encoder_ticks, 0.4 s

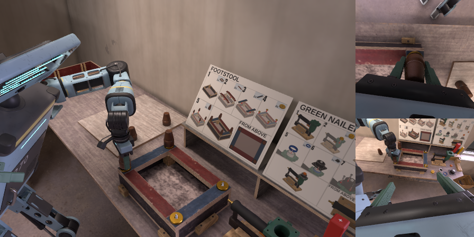R joints 58 78 40 134 -55 90 -3, 292 -304 464, 59 59 -56, 80 -53 28, 110. L joints 125 33 -101 116 -87 81 -65, 429 113 133, 0 0 -100, -55 84 0, 47. Torso joints 403. Base. Camera 725 -757 923, -7 84 -54, 100 8 -1
2711,2931,2498,3577,1421,3076,2019,110,3467,2425,896,3368,1054,2967,1310,47,403,0,0,2048

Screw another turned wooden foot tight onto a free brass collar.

2711,2934,2496,3574,1422,3073,2017,110,3454,2424,903,3363,1045,2977,739,37,402,0,0,2048
